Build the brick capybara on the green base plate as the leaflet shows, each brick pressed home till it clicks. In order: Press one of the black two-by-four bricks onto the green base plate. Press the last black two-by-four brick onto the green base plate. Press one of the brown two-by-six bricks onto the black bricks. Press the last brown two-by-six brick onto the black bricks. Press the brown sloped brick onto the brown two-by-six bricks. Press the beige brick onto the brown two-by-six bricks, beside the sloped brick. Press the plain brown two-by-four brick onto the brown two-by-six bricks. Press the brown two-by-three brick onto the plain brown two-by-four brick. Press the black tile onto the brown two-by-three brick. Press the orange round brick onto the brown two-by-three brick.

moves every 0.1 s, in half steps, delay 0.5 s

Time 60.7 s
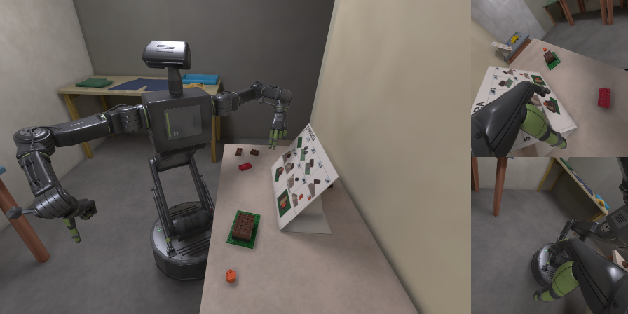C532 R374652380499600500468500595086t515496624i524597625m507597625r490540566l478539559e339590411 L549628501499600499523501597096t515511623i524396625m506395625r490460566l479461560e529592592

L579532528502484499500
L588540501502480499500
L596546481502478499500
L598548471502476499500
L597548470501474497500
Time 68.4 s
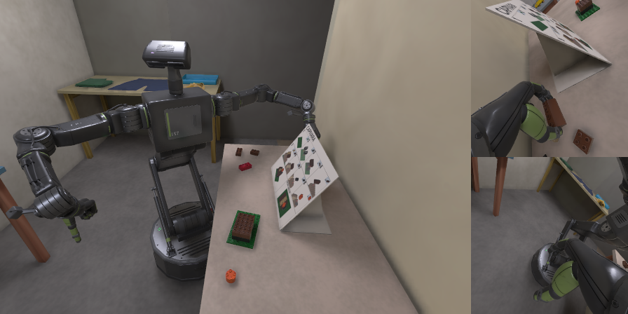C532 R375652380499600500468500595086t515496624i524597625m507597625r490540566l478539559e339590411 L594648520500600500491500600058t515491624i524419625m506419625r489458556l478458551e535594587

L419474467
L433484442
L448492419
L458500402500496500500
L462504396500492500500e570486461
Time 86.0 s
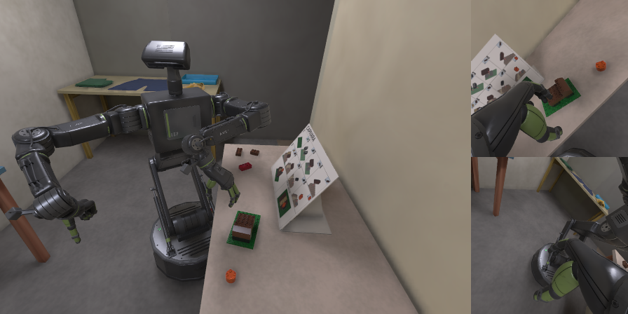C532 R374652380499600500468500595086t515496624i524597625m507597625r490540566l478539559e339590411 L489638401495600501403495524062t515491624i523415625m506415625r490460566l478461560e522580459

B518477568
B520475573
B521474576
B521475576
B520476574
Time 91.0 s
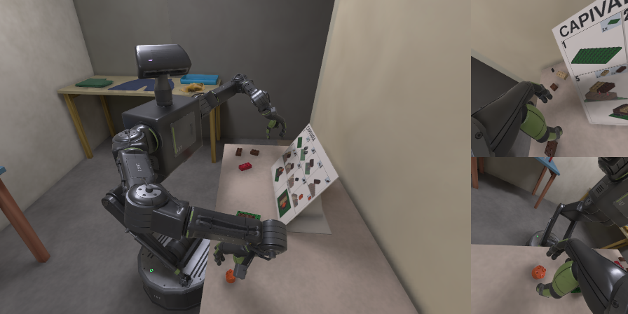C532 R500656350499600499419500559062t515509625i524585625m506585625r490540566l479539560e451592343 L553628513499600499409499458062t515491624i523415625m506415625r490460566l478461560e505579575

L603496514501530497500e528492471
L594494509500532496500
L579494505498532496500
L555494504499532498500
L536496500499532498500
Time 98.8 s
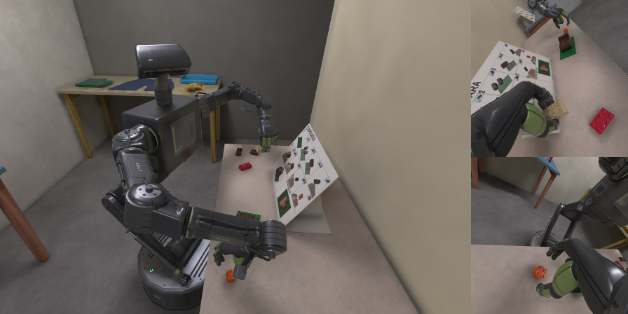C532 R500657350499600499419500559062t515509625i524585625m506585625r490540566l479539560e451592343 L533635491500600500481500598026t515476624i523434625m506435626r490457556l478458551e499591582

L475552410498518501500
L480560419500518500500e556508410
L483564435499516498500e542514423
L487562451497516499500
L493560472497514499500
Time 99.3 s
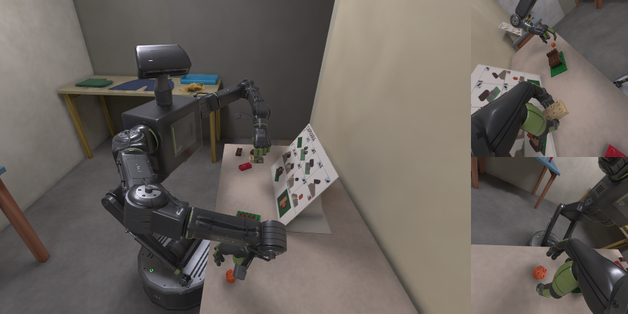C532 R500657350499600499419500559062t515509625i524585625m506585625r490540566l479539560e451592343 L523639465500600501499499600026t515476624i523434625m506435626r490457556l478458551e520583561

L498556487499510498500
L498538496
L498520501
L499508503
Lt502479494i499509498
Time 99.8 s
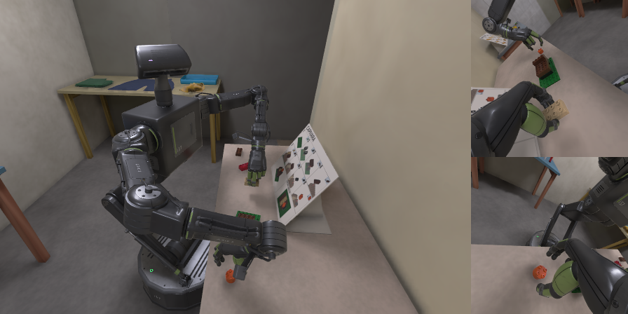C532 R500657350499600499419500559062t515509625i524585625m506585625r490540566l479539560e451592343 L518655446499600500515500599026t515476624i523434625m506435626r490457556l478458551e530589542

hold
hold
hold
hold
L499498503
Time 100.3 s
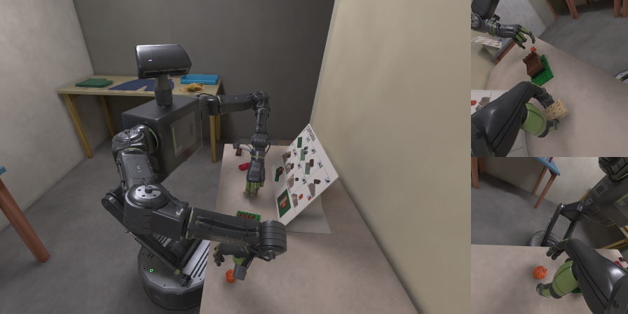C532 R500657350499600499419500559062t515509625i524585625m506585625r490540566l479539560e451592343 L518663445500600500518500598026t515476624i523434625m506435626r490457556l478458551e531592540

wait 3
L499500503
L499504503
L500506500
L500506500
L498506501
L497506504
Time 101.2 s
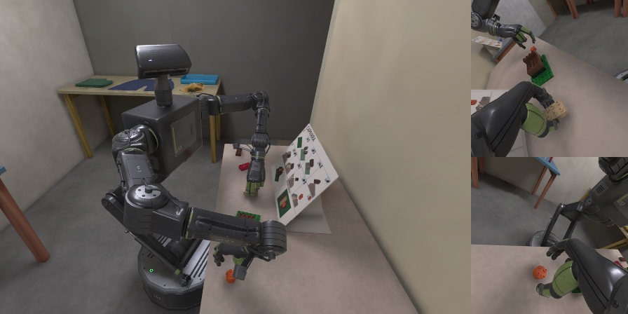C532 R500657350499600499419500559062t515509625i524585625m506585625r490540566l479539560e451592343 L518663446500600500518500598026t515476624i523434625m506435626r490457556l478458551e531592541

L499506503
L498506501
L498498501
hold
hold
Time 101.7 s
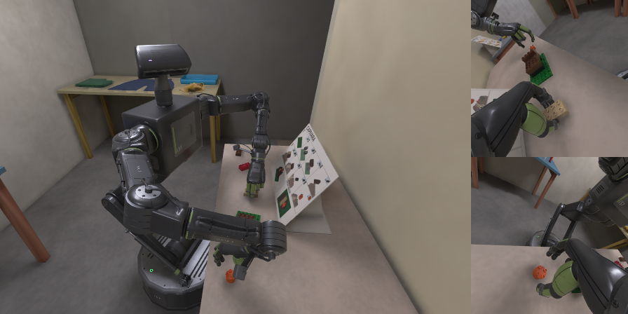C532 R500657350499600499419500559062t515509625i524585625m506585625r490540566l479539560e451592343 L518665445500600500518500598026t515476624i523434625m506435626r490457556l478458551e531593540

hold
L499498503
hold
R498492501t500489500i500511500m500511500 Lt501488497i500505499m500506498
R498484501t500484500i500515500m500516500 Lt500499500i500501500m500501500
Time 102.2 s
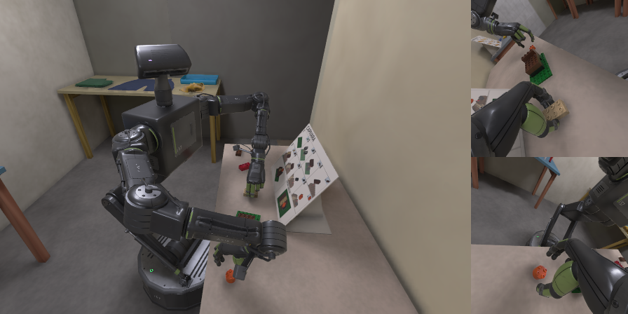C532 R500657350499600499419500559062t515509625i524585625m506585625r490540566l479539560e451592343 L518665445500600500518500598026t515476624i523434625m506435626r490457556l478458551e531593540

R501470506500498500500 Lt500502500i500498500m500498500
R500456513500496500500t500493499i500507500 Lt500504500i500496500m500496500
R504454530500492500500i500502500 L499494503t500508500i500490500m500488500r500501502l500501501
R508470552500488500500 L498486501t500520499i500479499m500478499r500502504l500501503
R513488576500486500500e525488514 L497472504t500528500i500470500m500471500r500501503l501502506
R519496596500488500500 L496454511t500521499i500479500m500476499r500501506
R520496606500488500500 L495450527t500512499r500501505l500501502
R519498609500486500500 L493464548t500503500i500496500r500500504l500500502
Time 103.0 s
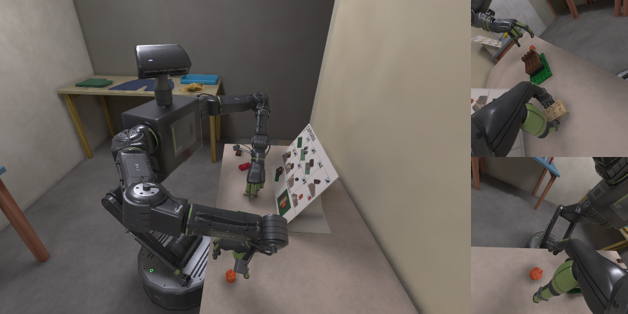C532 R500650351499600500418500557093t515493624i524602625m507601625r490540566l479539560e451589343 L518665446500600500518500598033t515479625i524431626m506432626r490457556l478458551e531593540

R520498608500486500500e553496539 L491480572r500500502
R520498608500488500500e555498544 L487492591r500500502
R520498611502488499500e555500548 L485498604l501500502
R519498609502488499500e556500555 L486500606500498500500
R520498606500486500500e558504563 L485500604r500500501
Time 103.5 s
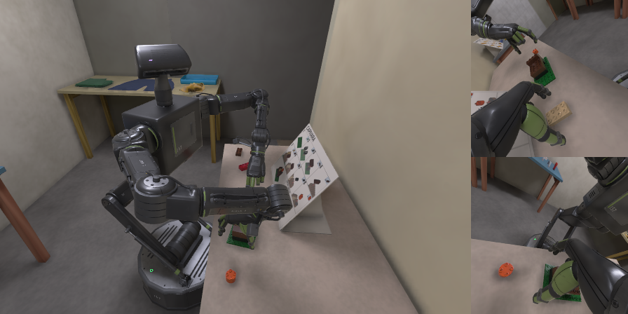C532 R505647375499600499412500547094t515493624i524601625m507601625r490540566l479539560e460588349 L518656449500600500518500598092t515507624i524402626m506399625r490459563l478461556e528589548

R520498606500486500500e557504570 L484500606l500500501
R520500606502488499500e552504573 L484500606
R520498606501488497500e552504581 L486500606503500501500
R518498603502486499500e544504583 L485498604
R517500597502486499500e538504586 L486498606503498501500
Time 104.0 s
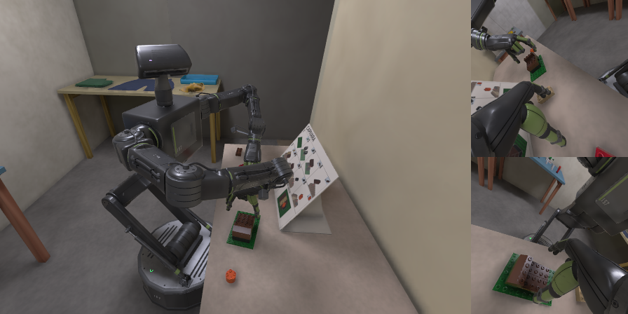C532 R510647404499600499407499536094t515492624i524601625m507601625r490540566l479539560e475587363 L515655475500600499517501598094t515508624i524399626m506399625r490459565l479461559e509591574

R515514584500488500500e532520582 L486498606
R511532562499488498500e525540564 L486498606
R505540538501490497500e512540541 L486498603
R503534514502494499500 L486498597e416514502
R501520502 L489500581e433514500
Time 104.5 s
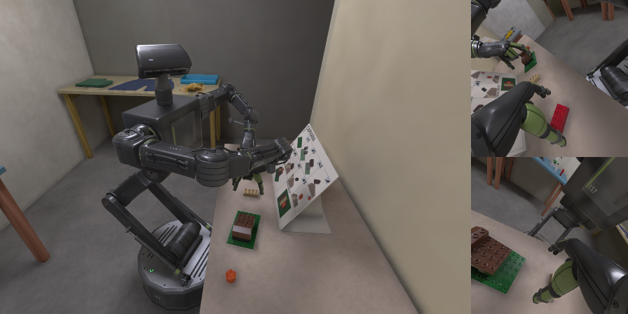C532 R516647434499600499403499523094t515492624i524601625m507601625r490540566l479539560e488588385 L511655504500600500517500599094t515508624i524399626m506399625r490459566l479461560e477597592

L492504560
L496504538503498501500
L498508519
L501508506
L500504500500500500500
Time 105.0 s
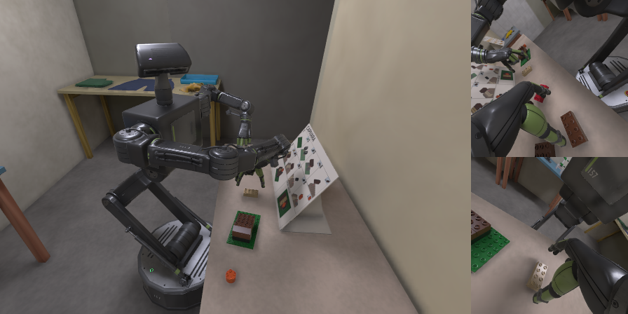C532 R518656446499600499401499515094t515492624i524601625m507601625r490540566l479539560e492597395 L507655531500600499517500599094t515508624i524399626m506399625r490459566l479461560e451601594

hold
hold
hold
hold
L500496496
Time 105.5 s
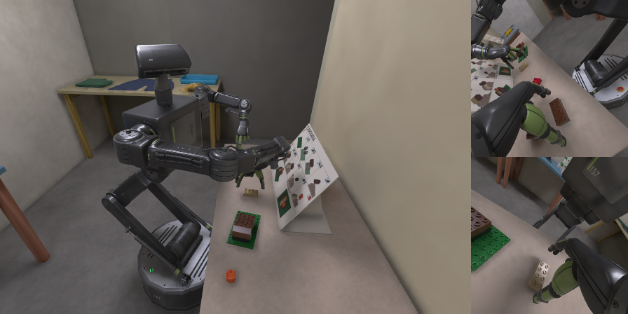C532 R518656446500600499401500515094t515492624i524601625m507601625r490540566l479539560e492597395 L507657539500600500516500599094t515508624i524399626m506399625r490459566l479461560e448600594

hold
L500498496
hold
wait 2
R503508501t500506500i500495500m500495500
R505520502
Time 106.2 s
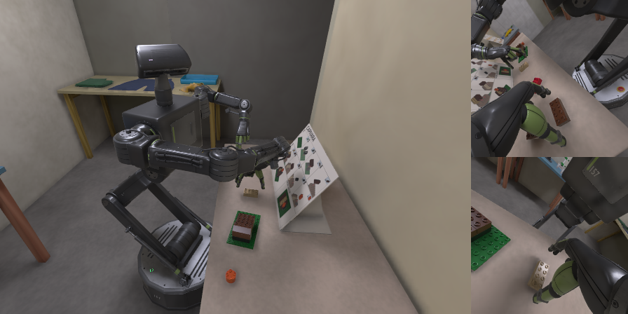C532 R518656446500600499401500515094t515492624i524601625m507601625r490540566l479539560e492597395 L507657538500600500516500599094t515508624i524399626m506399625r490459566l479461560e448600594

R505530502t500506500i500496500m500495500
R504534500t500505500i500496500m500495500e499534512
R500530500t500506500i500496500m500495500e501532511
R500522500t500506500i500496500m500495500
R499510498t500506500i500496500m500495500
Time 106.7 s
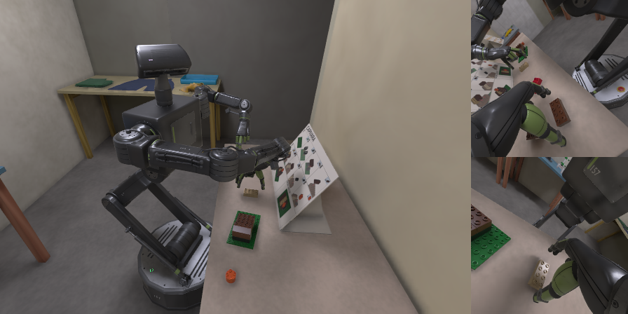C532 R519658446499600499401500515085t515497624i524597626m506598625r490540566l479539560e492598397 L507657538500600500516500599094t515508624i524399626m506399625r490459566l479461560e448600594

R497502499t500505500i500496500m500495500
Rt500505500i500496500m500495500
Rt500505500i500496500m500495500
Rt500504500i500496500m500495500
Rt499500500i500496500m500499500
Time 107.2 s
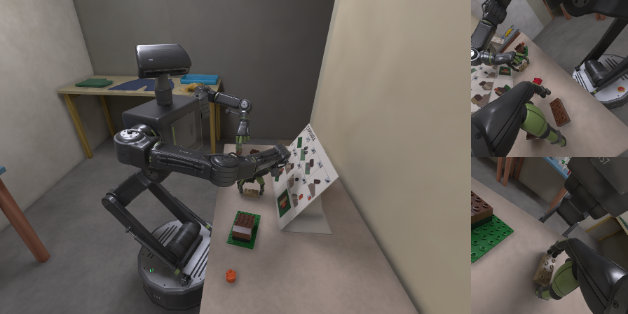C532 R520665447499600499401500515071t515505624i524591626m506591625r490540566l479539560e492604398 L507657538500600500516500599094t515508624i524399626m506399625r490459566l479461560e448600594

Ri500496500m500501500
Rt500506500i500498500m500497500
Rt501520498i499493499m500491498r500500498l500500498
Rt503532495i499487499m500485497r500500497
Rt503534493i499484499m499483497l501500497
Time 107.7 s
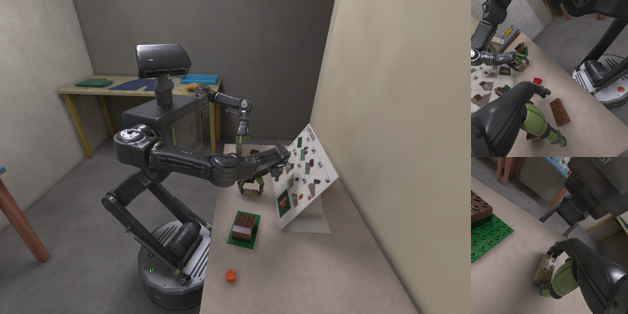C532 R519665447500600499401500515061t515509624i524586626m506585625r490540566l479539560e492604398 L507657538500600500516500599094t515508624i524399626m506399625r490459566l479461560e448600594

Rt503535492i499483498m499482496r500500497
Ri499482498r500500497l501500498
R499490498l500500498
R498478496r500500497l500500498
R496456488
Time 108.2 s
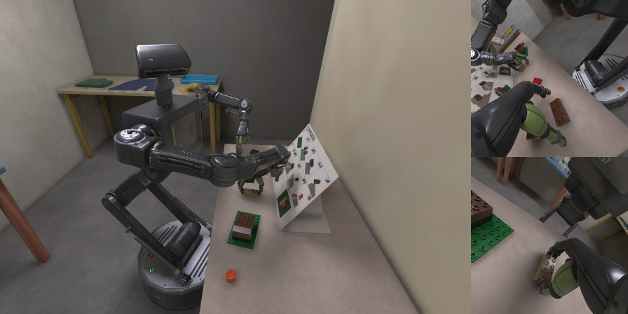C532 R519665447500600499401500515058t515512624i524585625m506584625r490540563l479539557e492604398 L507657538500600500516500599094t515508624i524399626m506399625r490459566l479461560e448600594

R495436476t502534492r500501497l500501498
R490428449500504500500
R487432424e481448431
R483448403500504500500r499501498l500501498e473444424
R481466395500504500500e465464421
R481484391501504502500e461474426
